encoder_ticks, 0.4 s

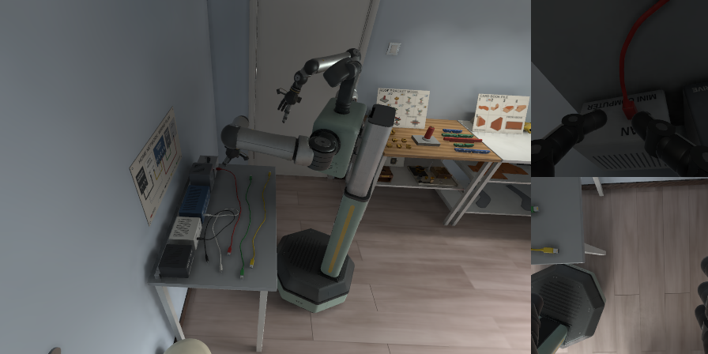R joints -9 119 33 141 -64 21 -133, 411 -276 310, 30 14 -95, 43 -90 0, 126, tips 0 -75 145, 23 74 147, 0 74 147, -23 74 147. L joints 95 18 -109 95 -66 -21 77, 617 53 92, 43 -1 -90, -2 100 -1, 20, tips 0 19 144, 23 -93 136, 0 -18 146, -23 -93 136. Torso joints 675. Base. Camera -70 1124 1016, 29 -72 -63, -91 -41 5
1951,3397,2424,3649,1317,2291,530,126,0,-75,145,23,74,147,0,74,147,-23,74,147,3133,2252,813,3126,1295,1810,2920,20,0,19,144,23,-93,136,0,-18,146,-23,-93,136,675,0,0,2048

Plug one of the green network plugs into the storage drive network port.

1951,3397,2423,3649,1317,2291,530,126,0,-75,145,23,74,147,0,74,147,-23,74,147,3148,2321,791,3236,1379,1805,2748,25,0,22,145,23,-102,130,0,-20,146,-23,-102,130,675,0,0,2048
